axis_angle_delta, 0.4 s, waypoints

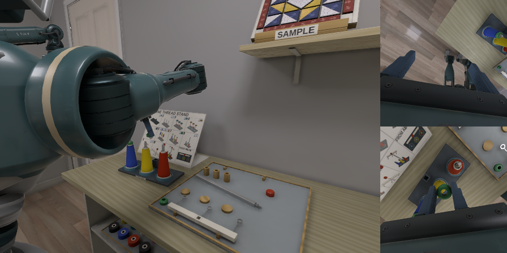R 507 -104 1015, 16 -25 -95, -85 -52 -1, 29. L 494 308 1231, 0 0 -100, 0 -100 0, 110. Base. Camera -224 -430 1217, 96 20 -22, 20 -98 -1

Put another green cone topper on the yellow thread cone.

right position: -0.3 5.5 -1.9; rotation: 0.00 0.00 -1.00 0.5; gripper: 0.0
